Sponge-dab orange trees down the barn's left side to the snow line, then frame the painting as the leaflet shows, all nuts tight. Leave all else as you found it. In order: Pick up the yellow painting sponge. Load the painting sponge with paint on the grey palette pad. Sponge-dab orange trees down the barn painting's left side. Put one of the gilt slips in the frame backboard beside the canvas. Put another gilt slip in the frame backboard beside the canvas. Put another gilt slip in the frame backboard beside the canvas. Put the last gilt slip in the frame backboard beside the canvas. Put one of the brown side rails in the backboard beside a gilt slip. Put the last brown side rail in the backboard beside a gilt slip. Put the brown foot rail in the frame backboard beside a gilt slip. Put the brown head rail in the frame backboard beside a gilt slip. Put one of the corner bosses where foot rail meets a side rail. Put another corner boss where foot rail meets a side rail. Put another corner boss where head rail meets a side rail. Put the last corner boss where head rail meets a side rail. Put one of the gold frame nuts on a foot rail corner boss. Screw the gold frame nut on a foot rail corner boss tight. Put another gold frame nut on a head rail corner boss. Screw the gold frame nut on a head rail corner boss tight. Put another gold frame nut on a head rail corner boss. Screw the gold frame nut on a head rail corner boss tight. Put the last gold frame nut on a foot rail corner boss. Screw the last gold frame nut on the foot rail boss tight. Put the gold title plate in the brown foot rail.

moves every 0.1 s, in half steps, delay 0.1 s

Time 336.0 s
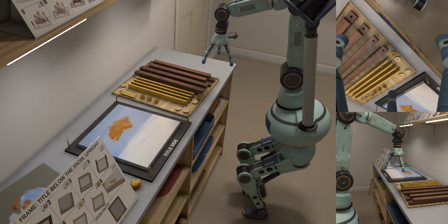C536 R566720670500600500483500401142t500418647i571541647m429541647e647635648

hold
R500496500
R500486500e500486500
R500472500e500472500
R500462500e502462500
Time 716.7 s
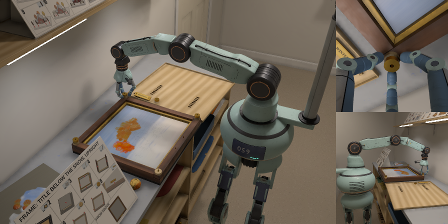C536 R443760647502600499402502481032t500476647i521512646m479512647e515673607

R500500500498386501500
R500500500498386501500
R500500500498388501500
R500500500498388501500
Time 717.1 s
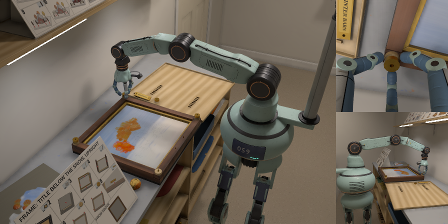C536 R443760647502600500442501419032t500476647i521512646m479512647e515673607

R500500500498384501500
R500500500498386501500
R500500500498386501500
R500500500498384501500
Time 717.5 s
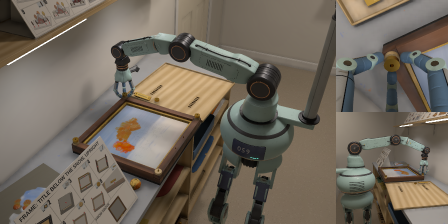C536 R443760647502600499536499407032t500476647i521512646m479512647e515673607

R500500500498414501500
R500500500500460500500
hold
hold
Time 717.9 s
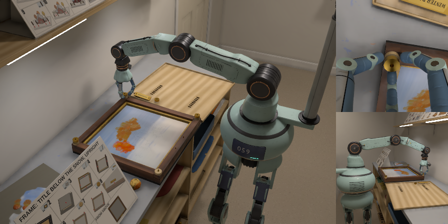C536 R443760647502600500569498428032t500476647i521512646m479512647e515673607

R500500500500500500500t500505500i496498500m505497500
hold
Rt500505500i496498500m505497500
Rt500501499i499500499m502499499
Rt500504498i496497498m505497497
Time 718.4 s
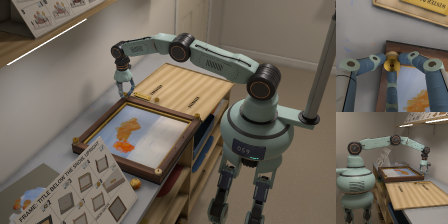C536 R443760647502600500569498428024t500480647i518510647m483510647e515673607

Rt500507497i492495496m509495495
R500500500500508500500m508496496
R500500500500548500500
R500500500502592499500m507495497
R500500500502610499500t500507497i491496496m508494496
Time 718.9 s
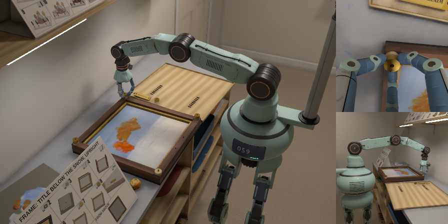C536 R443760647502600499557498418021t500481646i517509646m485510646e515673607

R500500500502612499500t500508497i490496496m509493496
R500500500502614499500t500509496i488496495m510492495
R500500500502614499500
R500500500502616499500
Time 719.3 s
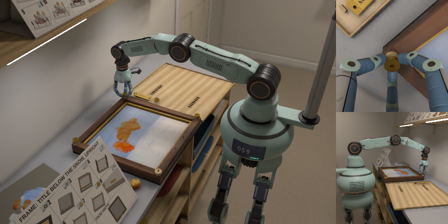C536 R443760647502600499476500403021t500481646i517509646m485509646e515674607

R500500500502614499500
R500500500502612499500
R500500500502616499500
R500500500502614499500
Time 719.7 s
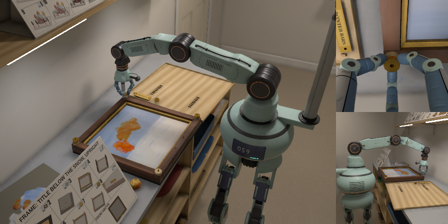C536 R443760647502600499410502457021t500481646i517509646m485509646e515673607

R500500500502612499500
R500500500502614499500
R500500500502614499500
R502500499502614499500
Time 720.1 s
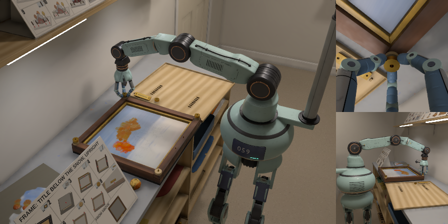C536 R443760647502600500409502542021t500481646i516509646m485509646e515674607

R502500499502614499500
R500500500502614499500
R500500500502614499500
R500498500502616499500m510491494
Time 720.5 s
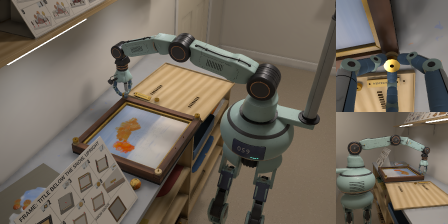C536 R443760647502600500473501596021t500482646i516509646m484509646e515674607

R500498500502616499500
R500500500502614499500
R501500497502614499500
R501498497502614499500
